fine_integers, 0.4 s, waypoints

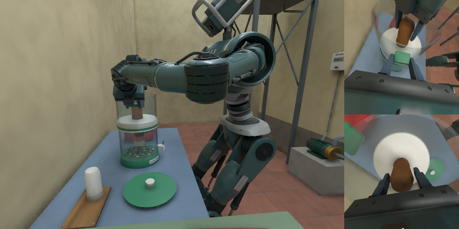R 458 -68 298, 0 0 -100, -81 58 1, 63. L 462 55 316, -3 -76 -65, -100 3 1, 40. Base. Camera 384 775 441, -12 -96 -23, -99 13 -2
45847,-6766,29768,14334,-27932,-96,6329,46166,5498,31597,16748,-17258,7692,3957,0,0,0

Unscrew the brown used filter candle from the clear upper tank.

45829,-6758,29776,7007,-30601,-42,6393,46172,5488,31666,16748,-17362,7578,2985,27,-34,2
